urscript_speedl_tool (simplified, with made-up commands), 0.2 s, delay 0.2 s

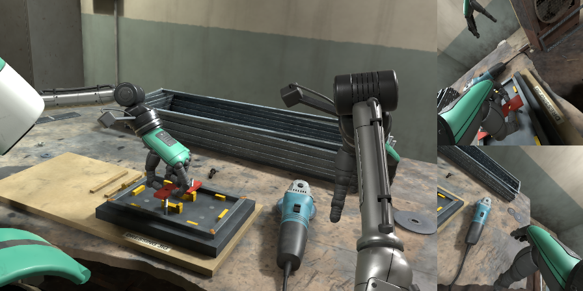R 226 297 582, -1 100 1, 56 0 83, 96, tips 15 -12 123, 21 106 124, 4 106 125, -13 107 122, -28 104 102. L -80 408 775, 0 100 -1, -91 0 41, 11, tips 17 -29 106, 18 -64 108, 6 -45 62, -10 -43 56, -22 -42 51. Base. Camera 500, 2 35 94, 100 -7 0

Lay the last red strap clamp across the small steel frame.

right: speedl(in_tool([0.000, 0.000, 0.000, 0.00, 0.00, 0.00]), a=5)
right: rq_move(0)
right: set_thumb([0.000, 0.000, 0.000])
right: set_index([0.000, 0.000, 0.000])
right: set_middle([0.000, 0.000, 0.000])
right: set_ring([0.000, 0.000, 0.000])
right: set_little([0.000, 0.000, 0.000])
left: speedl(in_tool([0.002, 0.002, 0.017, 0.07, -0.02, 0.09]), a=5)
left: rq_move(255)
left: set_thumb([0.000, 0.000, 0.000])
left: set_index([0.000, 0.000, 0.000])
left: set_middle([0.000, 0.000, 0.000])
left: set_ring([0.000, 0.000, 0.000])
left: set_little([0.000, 0.000, 0.000])
set_base([0.000, 0.000, 0.00])
